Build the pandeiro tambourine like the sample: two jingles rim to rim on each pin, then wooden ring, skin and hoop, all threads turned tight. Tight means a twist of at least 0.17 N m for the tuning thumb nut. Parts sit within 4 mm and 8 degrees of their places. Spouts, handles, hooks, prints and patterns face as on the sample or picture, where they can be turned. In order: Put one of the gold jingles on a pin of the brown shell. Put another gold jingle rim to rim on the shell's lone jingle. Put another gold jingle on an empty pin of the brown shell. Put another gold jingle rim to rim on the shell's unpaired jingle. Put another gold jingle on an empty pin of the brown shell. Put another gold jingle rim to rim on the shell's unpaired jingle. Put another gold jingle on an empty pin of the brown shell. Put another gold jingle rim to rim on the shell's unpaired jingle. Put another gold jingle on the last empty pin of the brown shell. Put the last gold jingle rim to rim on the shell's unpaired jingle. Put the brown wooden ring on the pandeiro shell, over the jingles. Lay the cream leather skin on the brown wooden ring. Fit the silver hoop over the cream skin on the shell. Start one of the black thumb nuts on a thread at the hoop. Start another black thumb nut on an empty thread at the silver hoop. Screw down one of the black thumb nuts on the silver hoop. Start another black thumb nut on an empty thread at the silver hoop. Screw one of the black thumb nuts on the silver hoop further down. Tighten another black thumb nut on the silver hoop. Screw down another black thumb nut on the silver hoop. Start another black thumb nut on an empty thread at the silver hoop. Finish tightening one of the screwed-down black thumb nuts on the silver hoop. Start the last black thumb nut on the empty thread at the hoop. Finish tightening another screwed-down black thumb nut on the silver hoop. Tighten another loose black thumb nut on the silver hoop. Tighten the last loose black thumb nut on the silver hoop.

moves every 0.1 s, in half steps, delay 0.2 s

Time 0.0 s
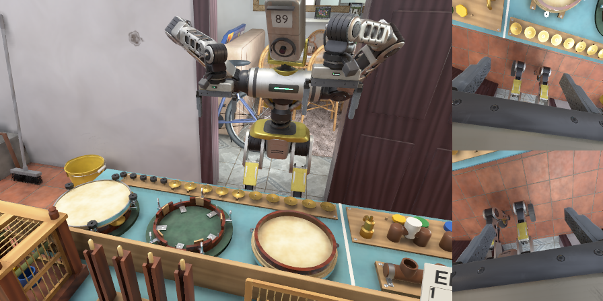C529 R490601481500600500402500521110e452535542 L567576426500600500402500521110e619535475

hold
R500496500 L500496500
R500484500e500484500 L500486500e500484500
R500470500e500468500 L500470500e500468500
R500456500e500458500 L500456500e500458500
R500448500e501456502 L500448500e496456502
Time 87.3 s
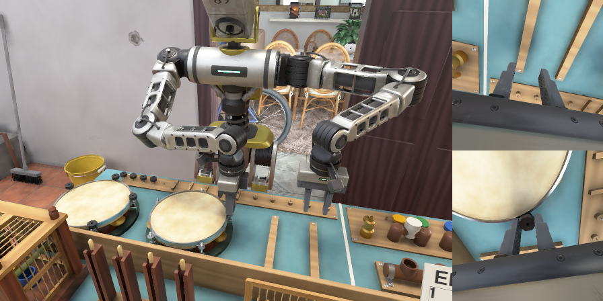C529 R502637400500600500531500595022e443594439 L558629390500600500403500523037e616557429

R500502500500620500500e500498500
R500502500500620500500e500500500
R500502500500622500500e500504502
R500502500500620500500e500504502
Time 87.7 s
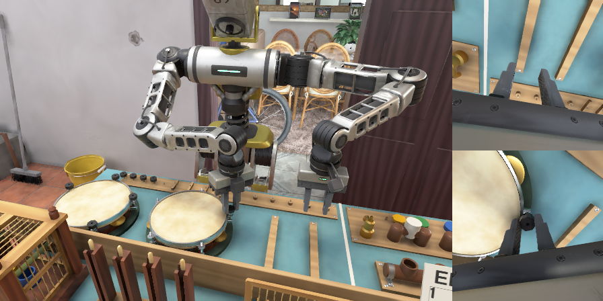C529 R502637400500600500593500537022e443594439 L558629390500600500403500523037e616557429

R500502500500620500500e498500500
R500502500500620500500e500502500
R500502500500620500500e498498499
R500502500500620500500
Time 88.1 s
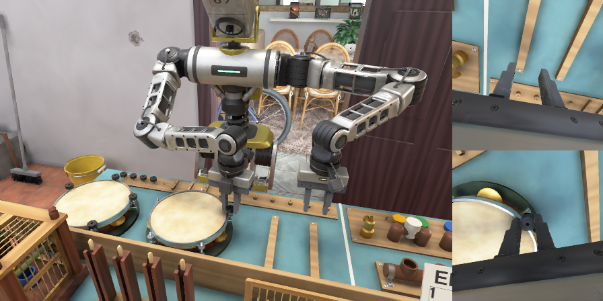C529 R502637400500600500588500452022e443594439 L558629390500600500403500523037e616557429

R500502500500620500500
R500502500500612500500
R500502500500572500500
R500502500500528500500
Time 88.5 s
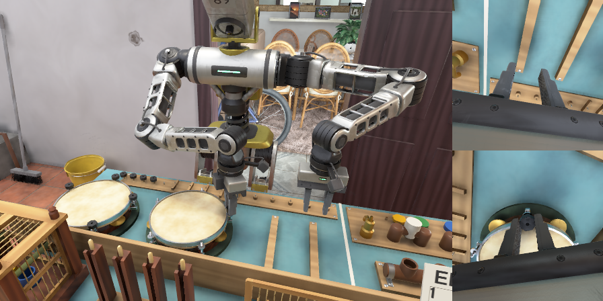C529 R502637400500600500519500402022e444596440 L558629390500600500403500523037e616557429

hold
hold
R500502500500500500514
hold
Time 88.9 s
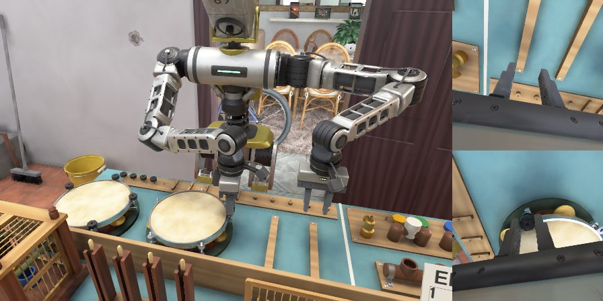C529 R502637400500600500487500401022e445598441 L558629390500600500403500523037e616557429

hold
hold
R500496500
R500486500
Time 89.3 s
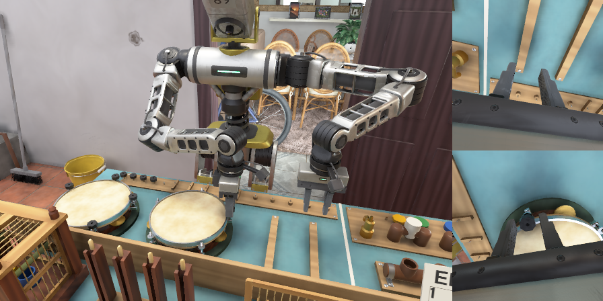C529 R502637400500600500487500401036e445598441 L558629390500600500403500523037e616557429

R495476503500494500500
R474474521500472500500
R450478539500446500500e426478500
R429488555500426500500e389454501
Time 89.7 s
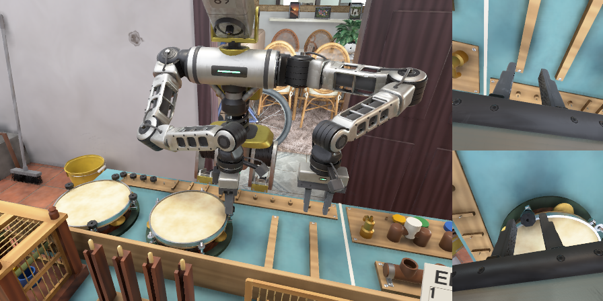C529 R501634401500600500491500400036e444597440 L558629390500600500403500523037e616557429

R418496566500416500500e377446512
R411500572502410500500e384462531
R411500572502408500500
R413500571502408500500
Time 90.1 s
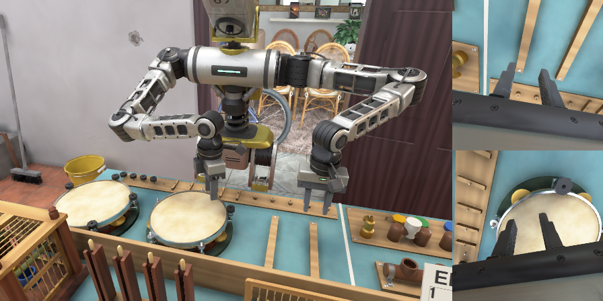C529 R486631413500600499544499410036e424590442 L558629390500600500403500523037e616557429

R413500571502408501500
R413500571500410502500
R412502569500410500500
R412502569502408500500
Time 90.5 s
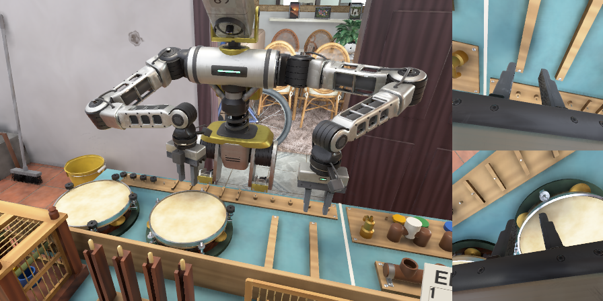C529 R467631428500600500590500457036e403585453 L558629390500600500403500523037e616557429

R413500571502408500500
R415500571500410500500
R416506568500410500500
R426530558500410502500
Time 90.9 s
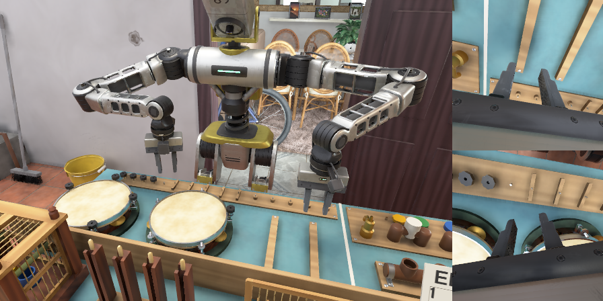C529 R449631443501600500598499522036e386578473 L558629390500600500403500523037e616557429

R441554546500416502500
R468556527502440500500
R488542509500466500500
R498524500500484500500
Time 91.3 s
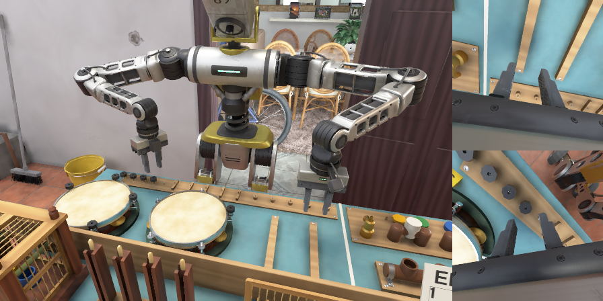C529 R435639454500600500567500574036e378572495 L558629390500600500403500523037e616557429

hold
hold
hold
R500506498
R501514498
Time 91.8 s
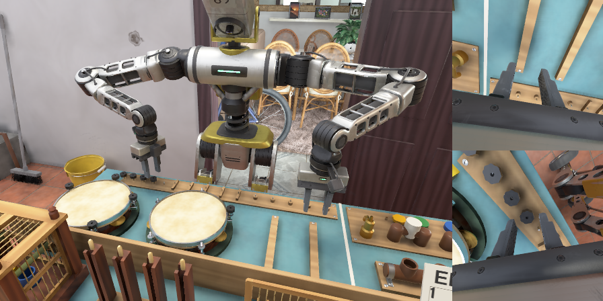C529 R434643454500600500559500581036e378573497 L558629390500600500403500523037e616557429

R502522500
R500526500
R500522500
R500514500
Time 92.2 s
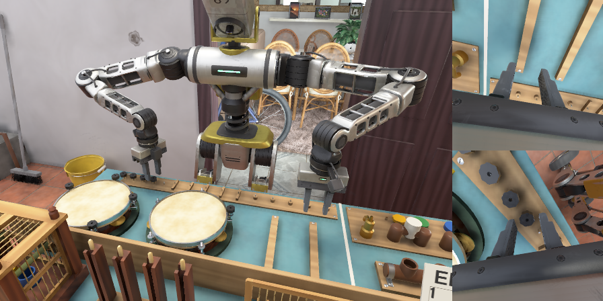C529 R434647454500600500559500581036e378574496 L558629390500600500403500523037e616557429

hold
R500502500500500500464
hold
hold
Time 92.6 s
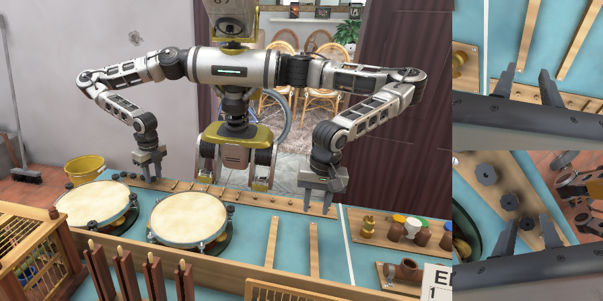C529 R434649454500600500559500581036e378575496 L558629390500600500403500523037e616557429

hold
R500498500
R500488500
R501472498500498500500
R504448493500482500500
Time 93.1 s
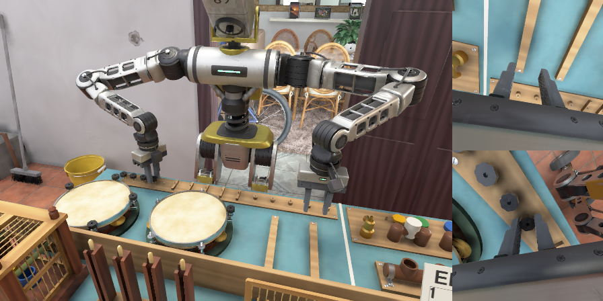C529 R434649454500600500559500581022e378575496 L558629390500600500403500523037e616557429

R510430483500464500500
R521424462500442500500
R536432439500428500500
R548454420500422500500
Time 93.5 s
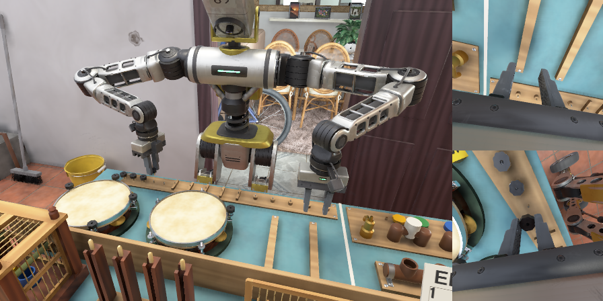C529 R436637452500600500544500590022e378572495 L558629390500600500403500523037e616557429

R553476408500420500500e540504387
R556490403500420500500
R556498403498420500500
R557502405498420500500
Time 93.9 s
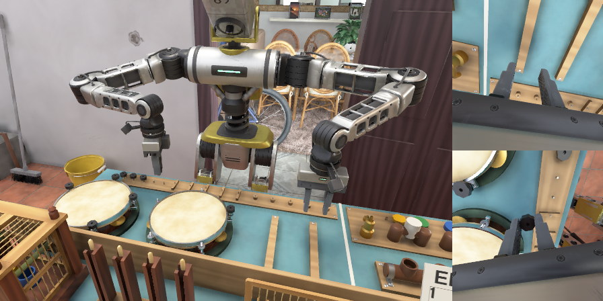C529 R446629434500600501487499599022e383573475 L558629390500600500403500523037e616557429

R557500405498420499500
R559500405500420498500
R556500403500420500500
R556502403498420500500
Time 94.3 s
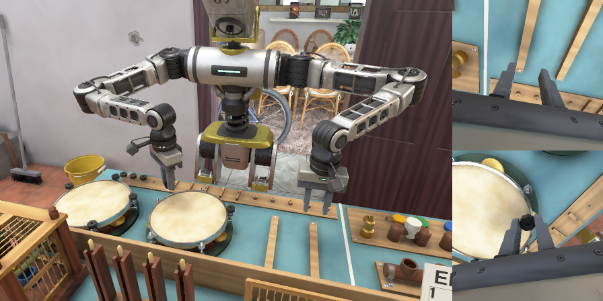C529 R458628414500600500434500576022e396573455 L558629390500600500403500523037e616557429

R556500403498420499500
R556500403498420499500
R556500403498422499500
R555502406498424500500
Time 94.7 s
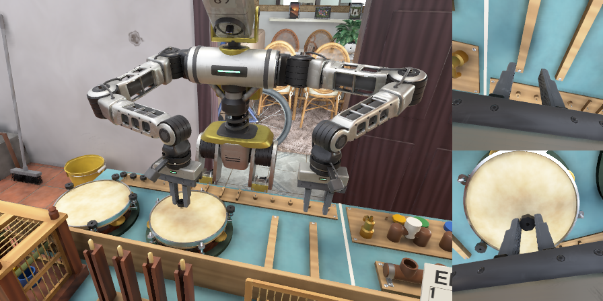C529 R471628394500600501404500527022e413572441 L558629390500600500403500523037e616557429

R549502414498428500500
R535500435498446500500
R523502459498468499500
R511502477498486499500
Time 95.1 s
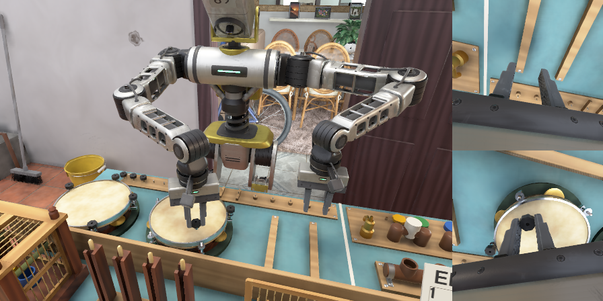C529 R482628375500600501404500474022e434569432 L558629390500600500403500523037e616557429

R505502486
hold
hold
hold
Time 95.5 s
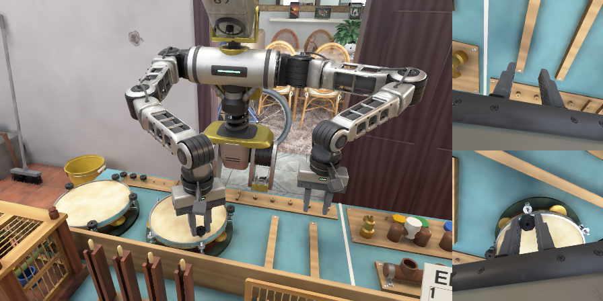C529 R484629371500600500407500464022e443568430 L558629390500600500403500523037e616557429

hold
R500500500
R500504500
R500512500
R500520500
R500524500
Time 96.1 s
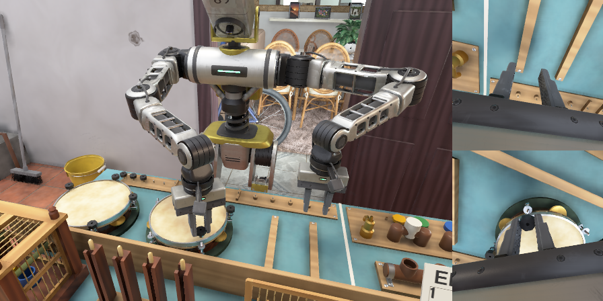C529 R484629371500600500406500465022e443569430 L558629390500600500403500523037e616557429

R500524500
R500520500
R500518500
R500516500
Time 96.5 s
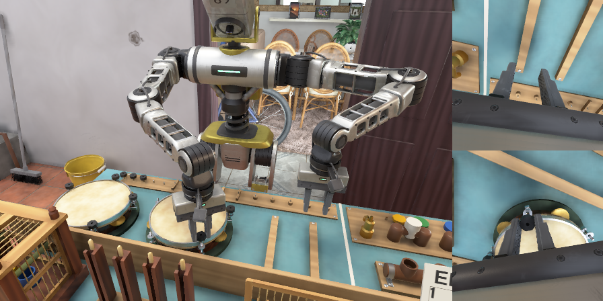C529 R484634371500600500406500465022e444571430 L558629390500600500403500523037e616557429

R500510500
R500504500
R500502500500526500500
R500502500500572500500
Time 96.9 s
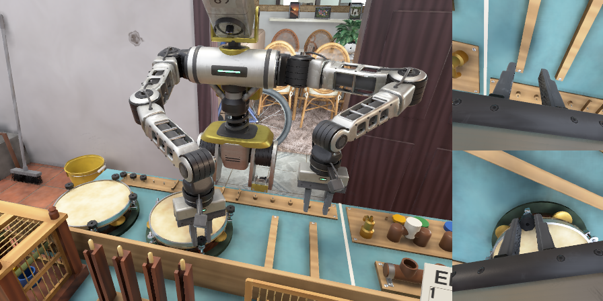C529 R484637371500600500406500465023e445572431 L558629390500600500403500523037e616557429

R500502500500608500500
R500502500500620500500
R500502500500620500500
R500502500500620500500
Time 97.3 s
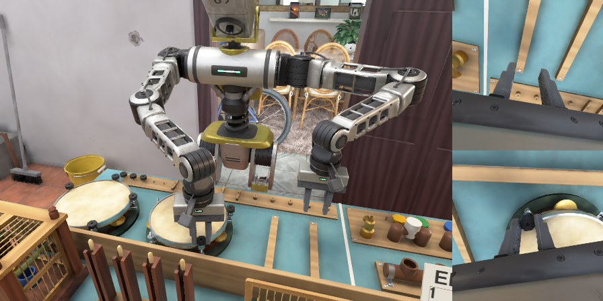C529 R484637371500600500400500508022e445573431 L558629390500600500403500523037e616557429

R500502500500620500500
R500502500500620500500
R500502500500620500500
R500502500500620500500
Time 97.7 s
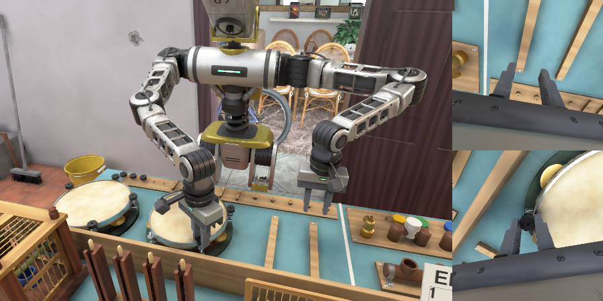C529 R484637371500600500443500582022e445573431 L558629390500600500403500523037e616557429

R498502500500622500500
R498502500500622500500
R500502500500620500500
R500502500500620500500e503512503
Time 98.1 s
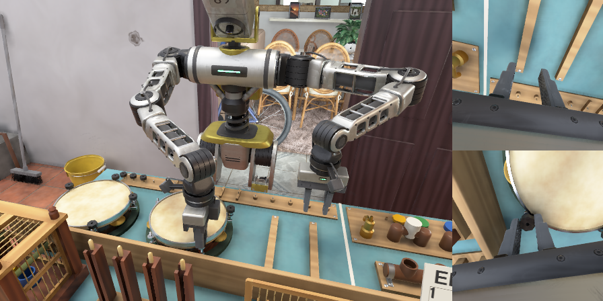C529 R484637371500600500527500596022e445574431 L558629390500600500403500523037e616557429

R500502500500620500500
R500502500500620500500
R500502500500620500500
R500502500500620500500
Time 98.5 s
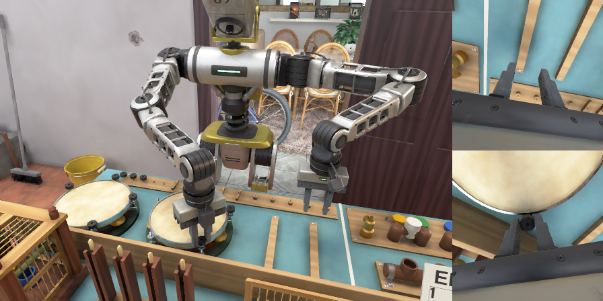C529 R484637371500600500591500541022e446575431 L558629390500600500403500523037e616557429

R500502500500622500500
R500502500500622500500
R500502500500620500500
R500502500500620500500
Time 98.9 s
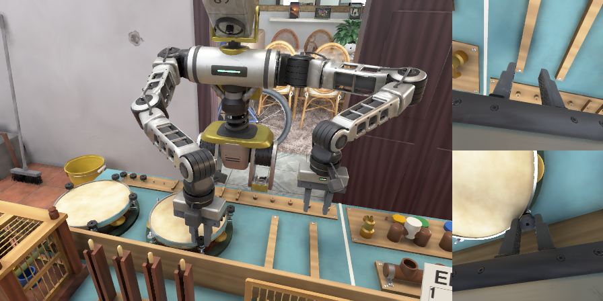C529 R484637371500600500590500456022e446576431 L558629390500600500403500523037e616557429

R500502500500620500500
R500502500500620500500
R500502500500620500500
R500502500500622500500
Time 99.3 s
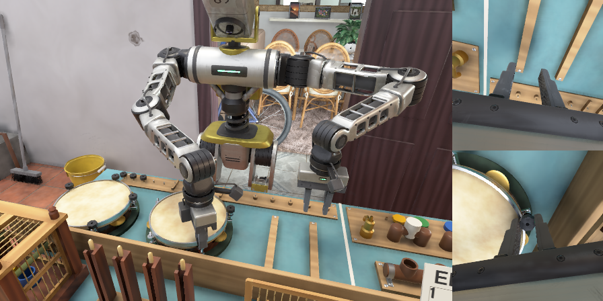C529 R484637371500600500523500403022e446577432 L558629390500600500403500523037e616557429

R500502500500594500500
R500502500500548500500
hold
hold
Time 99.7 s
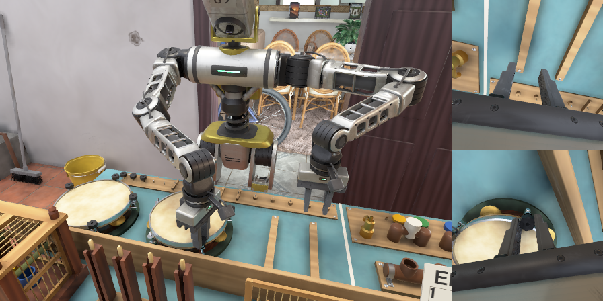C529 R484637371500600500446500416022e446579432 L558629390500600500403500523037e616557429

hold
R500502500500500500514 L486500501500470500500
L472500505500440500500
L459502508500416500500
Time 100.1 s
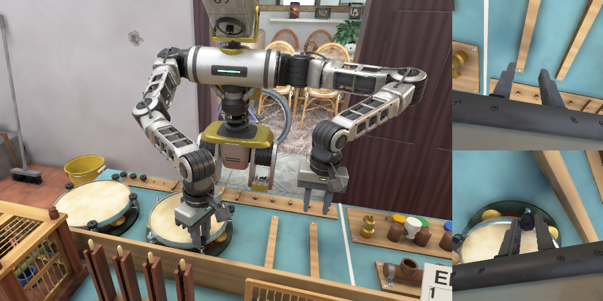C529 R484637371500600500440500420022e446579432 L558629390500600500403500523037e616557429

R500498500e502506501 L453502510500400500500e472496472
R500488500 L449502509500390500500e469496468
R497478505500494500500 L448500507498388500500e468498471
R481472523500474500500 L449502509498390500500e470500472
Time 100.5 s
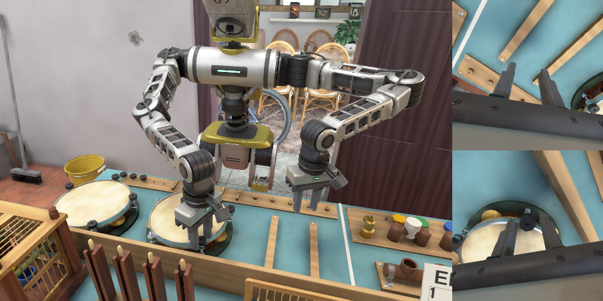C529 R484637371500600500440500420036e447579432 L550629392500600500405500467037e611557424

R465476548500450500500 L449500509500390500500
R450486570500430500500 L447500511500390500500
R442498582500420500500 L449502511500388500500
R440502589502414500500 L449502509499388502500e463502474
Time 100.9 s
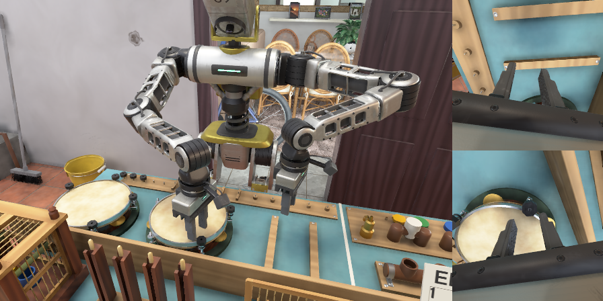C529 R481632376500600500456500410036e437580434 L539629393500600500458500409037e604557418

R440502591502412500500 L449502509500390502500e461500475
R440500589502412500500 L449500511500390500500e459502475
R439500587502412501500 L449500509500388500500e457504478
R439500587502412501500 L451500508500388500500
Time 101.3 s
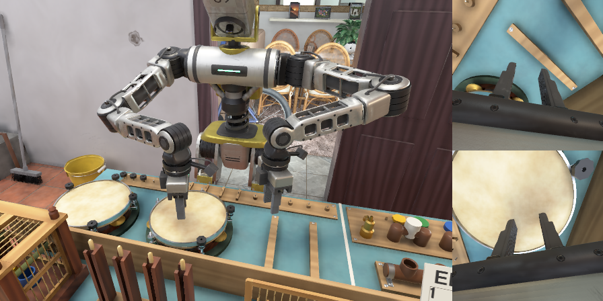C529 R468632394500600499516499401036e415583443 L528630395500600500537500407037e596558412

R440502589502412500500 L451502508500390500500
R438502590502414500500 L449502509500390500500
R437500588502414500500 L449502509500390500500
R439500587500414500500 L449502511500390500500
